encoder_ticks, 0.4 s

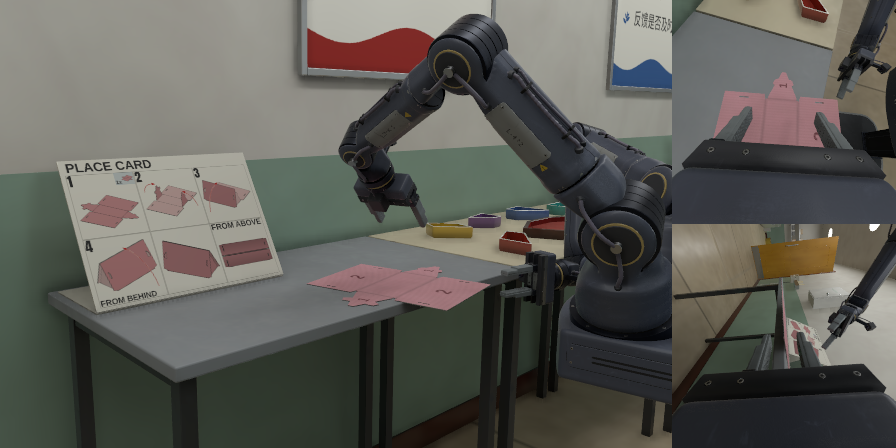R joints 35 63 -2 127 81 71 -108, 346 -84 2, 38 92 0, 0 0 100, 36. L joints 8 37 16 88 18 55 86, 525 61 143, 3 -70 -71, -100 -4 0, 90. Torso joints 427. Camera -172 1211 365, 59 -79 -17, -80 -60 0
2451,2763,2029,3489,2967,2859,819,36,2144,2463,2232,3046,2257,2669,3028,90,427

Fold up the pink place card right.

2431,2796,2077,3500,3067,2834,763,24,2060,2523,2207,3050,2231,2580,3080,87,427
